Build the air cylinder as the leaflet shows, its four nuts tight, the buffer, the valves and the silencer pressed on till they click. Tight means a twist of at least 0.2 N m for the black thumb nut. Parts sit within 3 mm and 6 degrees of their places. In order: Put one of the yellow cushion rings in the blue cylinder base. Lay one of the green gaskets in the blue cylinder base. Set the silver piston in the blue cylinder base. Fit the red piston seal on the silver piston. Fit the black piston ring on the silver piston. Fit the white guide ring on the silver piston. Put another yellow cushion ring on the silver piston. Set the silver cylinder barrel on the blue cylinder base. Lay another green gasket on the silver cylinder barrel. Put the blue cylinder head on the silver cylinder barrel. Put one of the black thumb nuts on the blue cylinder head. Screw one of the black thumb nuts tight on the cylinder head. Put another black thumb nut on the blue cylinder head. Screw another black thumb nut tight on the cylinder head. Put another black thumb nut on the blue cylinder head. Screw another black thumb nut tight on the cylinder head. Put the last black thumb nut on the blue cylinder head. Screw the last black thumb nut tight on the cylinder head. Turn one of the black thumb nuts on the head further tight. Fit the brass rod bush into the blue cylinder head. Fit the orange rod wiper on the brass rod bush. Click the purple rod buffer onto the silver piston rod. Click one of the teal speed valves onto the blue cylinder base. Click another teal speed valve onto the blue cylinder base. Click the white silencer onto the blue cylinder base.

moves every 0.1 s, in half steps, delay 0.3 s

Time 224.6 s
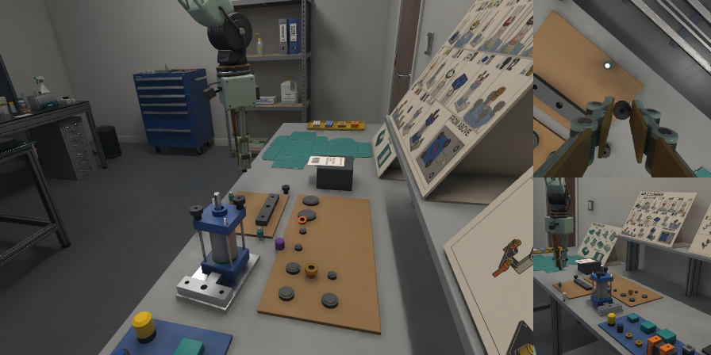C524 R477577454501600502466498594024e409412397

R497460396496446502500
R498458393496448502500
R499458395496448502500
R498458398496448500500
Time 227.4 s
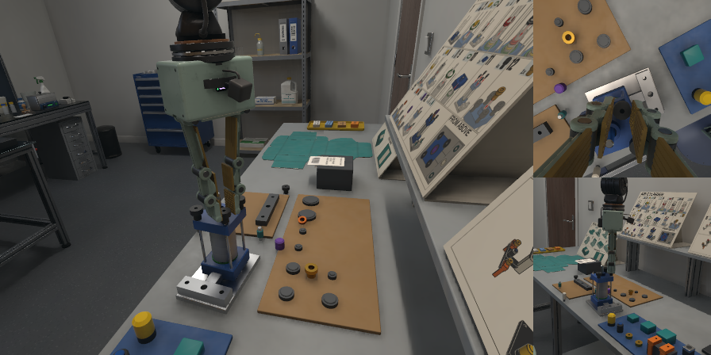C524 R476564366500600500422500438024e402389347

R500506500500568500500
R501506502500584500500
R501506502500586500500
R501506502500586500500
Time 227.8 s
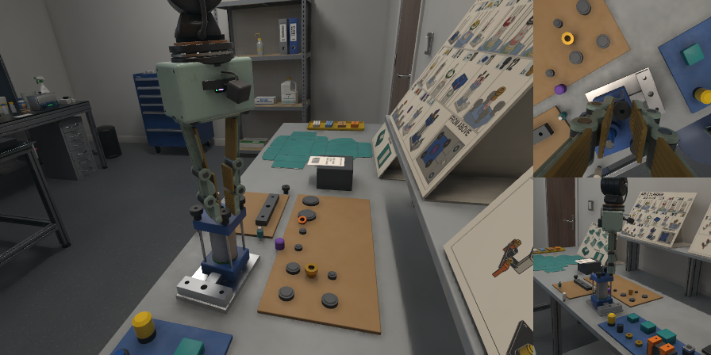C524 R476564366500600500421500439024e402389347

R500506500500584500500
R500506500502584499500
R500506500502586499500
R500506500500584500500
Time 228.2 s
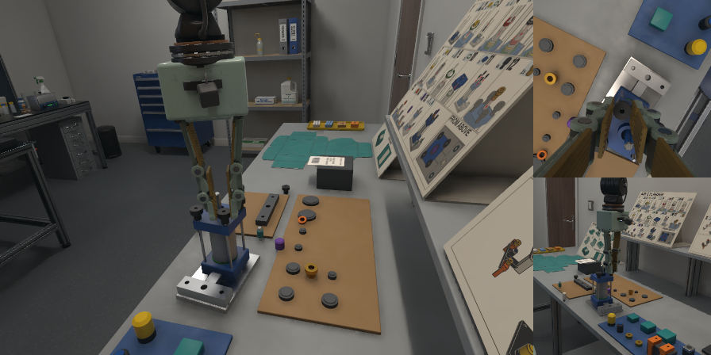C524 R476564366500600500400500502024e402389347

R501506502501584502500
R501506502500584500500
R500506500502584499500
R500506500502586499500
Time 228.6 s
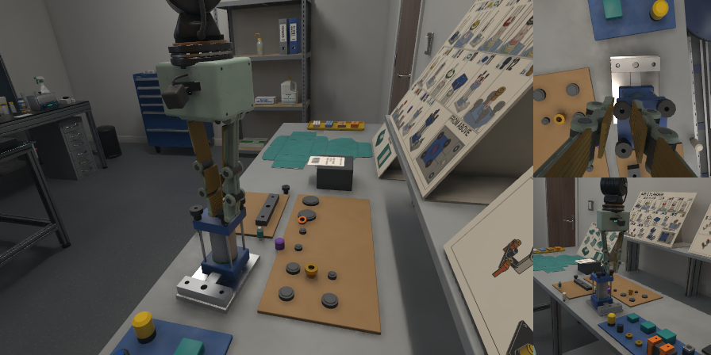C524 R476564366501600500415500552024e402389347

R500506500503586501500
R501506502501584502500
R501506502500584500500
R501506502500584500500
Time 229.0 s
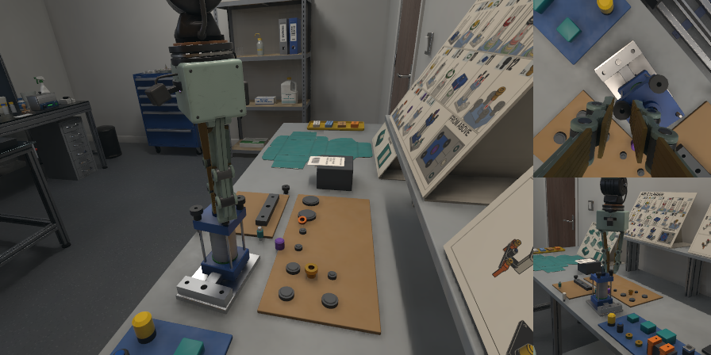C524 R476564366501600500467500594024e402389347

R500506500502584499500
R500504500503584501500
R500504500500586500500
R501504502500586500500
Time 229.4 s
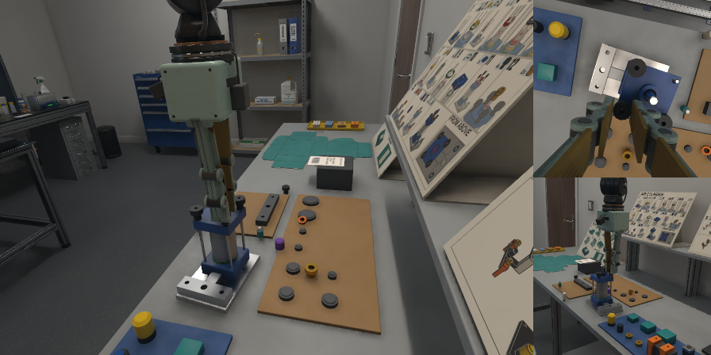C524 R476564366500600500527500596024e403389347

R501504502500586500500
R501504502502584499500
R500504500502584499500
R500504500502586499500
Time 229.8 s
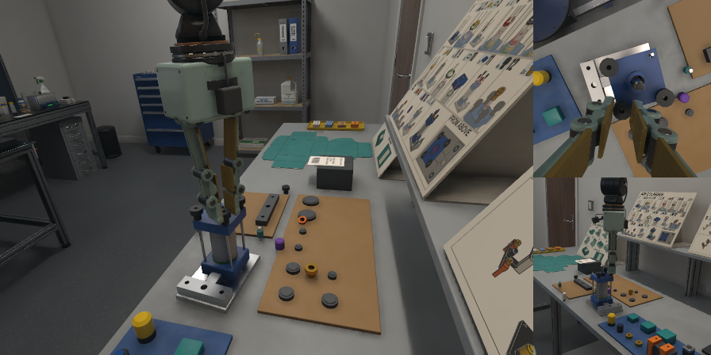C524 R476564366500600500577500564024e403389347

R501504502500586500500
R501504502500584500500
R501504502500584500500
R500504500502584499500
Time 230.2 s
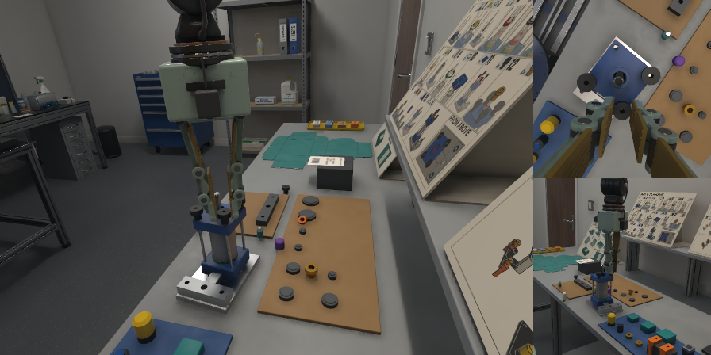C524 R476564366500600500600500508024e403389347

R501504502502586499500
R500504500502586499500
R501504502500584500500
R501504502500566500500
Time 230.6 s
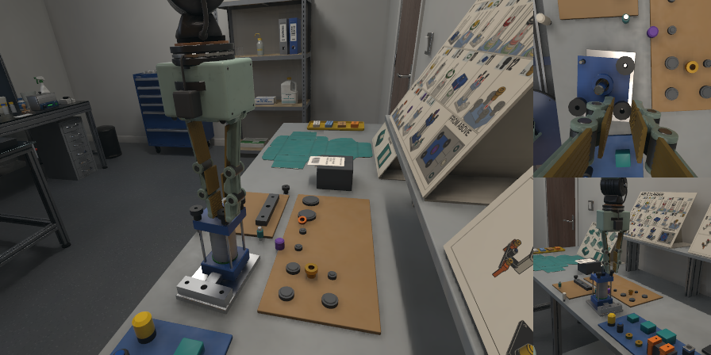C524 R476564366500600500587500450024e403389347

R501504502500534500500
R500504500502510499500
hold
hold
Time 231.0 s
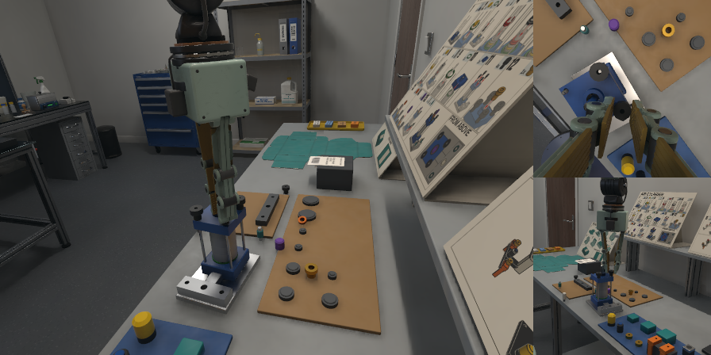C524 R476564366500600500547500412024e403389347

R501504502500500500514
R501504502500500500507
hold
hold
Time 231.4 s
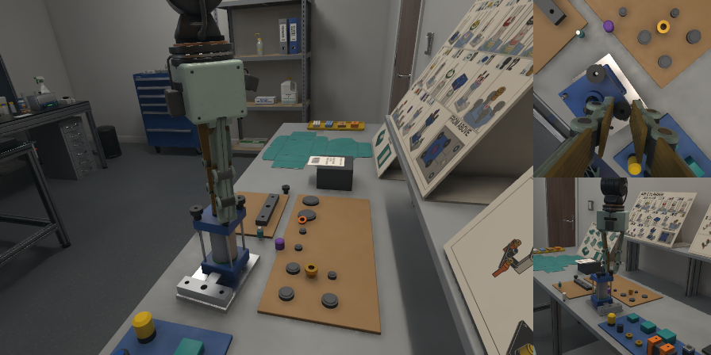C524 R476564366500600500543500410024e403389347

hold
hold
R499500498500482500500
R500500500500450500500
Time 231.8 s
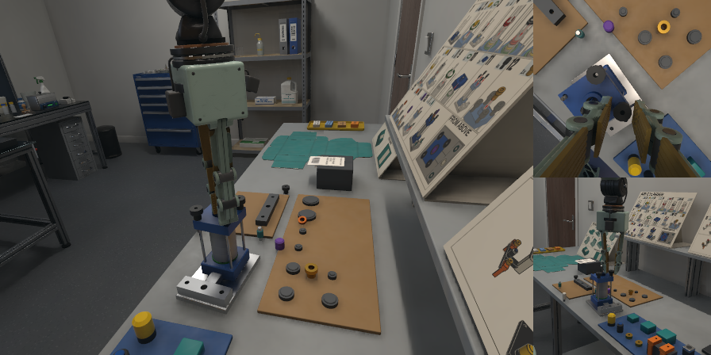C524 R476565366500600500543500410031e403389347

R500500500500424500500
R500500500500416500500
R500500500500416500500
R500500500500416500500
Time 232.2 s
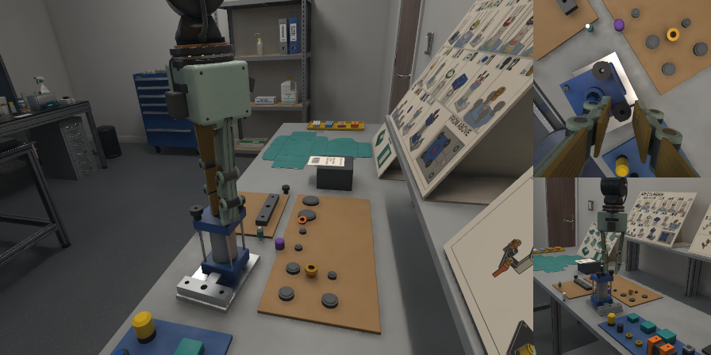C524 R476565366500600500563500422031e403389347

R500500500500416500500
R500500500500416500500
R500500500500416500500
R500500500500416500500
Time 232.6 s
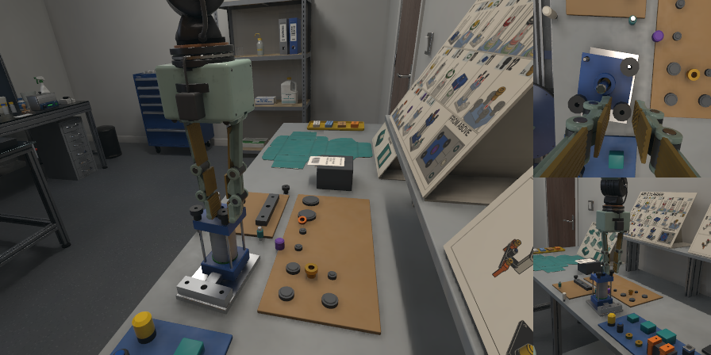C524 R476565366500600500594500465031e403389347

R500500500500416500500
R500500500500416500500
R500500500500416500500
R500500500500416500500
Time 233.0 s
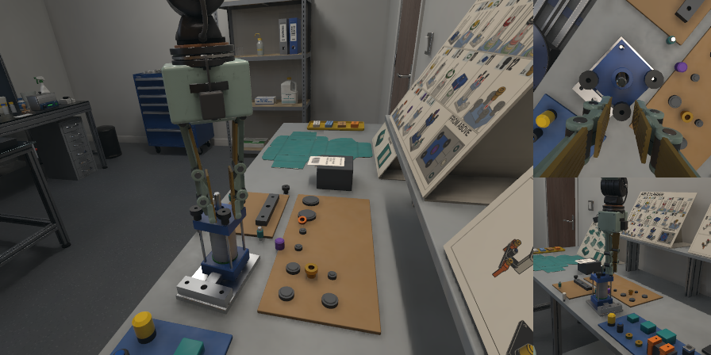C524 R476565366500600500594500533031e403389347

R500500500500416500500
R500500500500416500500
R500500500500416500500
R500500500499414498500
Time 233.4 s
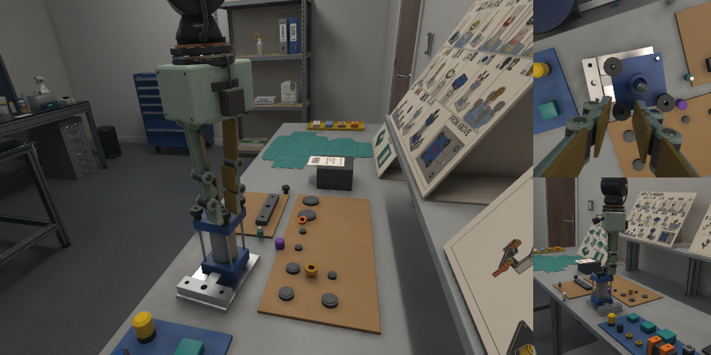C524 R476565366500600500564500577031e403389347

R502500499499414498500
R500498500500416500500
R500500500500418500500
R500500500500416500500
